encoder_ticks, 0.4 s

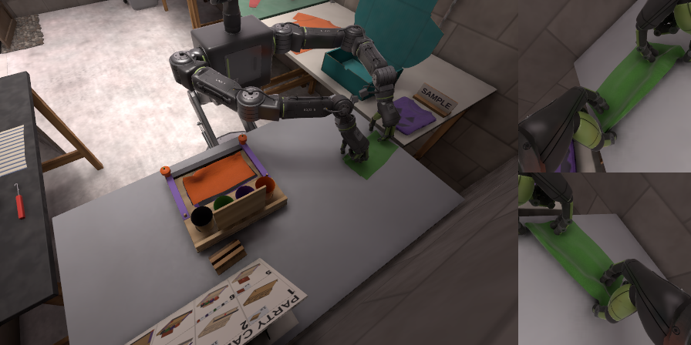R joints 89 -17 -87 43 64 -63 42, 592 190 19, -1 -1 -100, 92 39 -2, 44, tips 15 17 124, 24 76 126, 7 76 125, -10 40 66, -21 39 59. L joints 88 66 -86 91 75 -57 25, 563 366 18, -1 -1 -100, -100 9 1, 44, tips 15 -17 124, 23 -76 126, 6 -76 126, -10 -40 66, -22 -39 60. Torso joints 237. Base. Camera 874 -416 725, -47 30 -83, 53 85 1
3063,1858,1053,2540,2777,1332,2526,44,15,17,124,24,76,126,7,76,125,-10,40,66,-21,39,59,3044,2794,1064,3089,2903,1394,2329,44,15,-17,124,23,-76,126,6,-76,126,-10,-40,66,-22,-39,60,237,0,0,2048

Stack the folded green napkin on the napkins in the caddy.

3061,1859,1052,2543,2775,1332,2529,44,15,17,124,23,76,126,7,77,125,-10,40,66,-21,39,59,3039,2795,1063,3088,2901,1400,2329,44,15,-17,124,23,-76,126,6,-76,126,-10,-41,66,-21,-39,59,237,0,0,2048
